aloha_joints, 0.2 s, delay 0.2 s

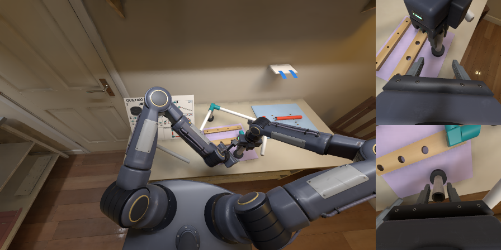R joints 54 46 56 116 -73 61 43, 399 -276 97, 0 -1 -100, 4 -100 1, 42. L joints -15 72 43 117 -136 49 96, 345 -205 119, 41 -57 -71, -82 -57 -2, 72. Torso joints 571. Base. Camera 46 6 775, 58 7 -81, 11 -99 0
[-0.259, 1.264, 0.745, 2.045, -2.382, 0.857, 1.684, 0.66, 0.936, 0.806, 0.970, 2.026, -1.269, 1.066, 0.746, 0.38, 0.571, 0.000, 0.000, 0.000]

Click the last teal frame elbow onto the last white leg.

[-0.212, 0.872, 0.816, 2.200, -1.849, 0.625, 1.310, 0.66, 0.973, 0.725, 1.077, 2.019, -1.157, 1.135, 0.550, 0.38, 0.572, 0.000, 0.000, 0.000]
